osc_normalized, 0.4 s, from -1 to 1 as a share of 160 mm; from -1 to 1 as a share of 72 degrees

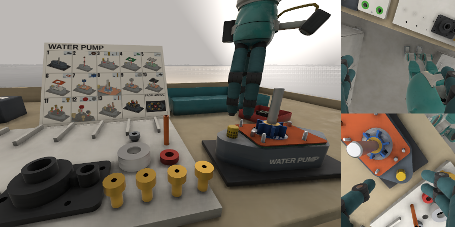R 355 -285 126, -1 0 -100, -53 85 0, 69, tips 0 -44 146, 12 42 147, -12 43 147. L 344 275 397, 0 0 -100, 0 -100 0, 126, tips 0 75 145, 12 -74 147, -12 -74 147. Base. Head -29 18. Camera 190 -45 188, 83 -45 -31, -48 -88 0

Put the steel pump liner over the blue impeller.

[0.108, 0.294, 0.002, -0.001, 0.001, -0.499, -0.10, 0.000, 0.000, 0.000, 0.000, 0.000, 0.000, 0.000, 0.000, 0.000, 0.000, 0.000, 0.000, 0.000, 0.000, 0.000, -1.00, 0.000, 0.000, 0.000, 0.000, 0.000, 0.000, 0.000, 0.000, 0.000, 0.000, 0.000, 0.000, 0.000, 0.000]
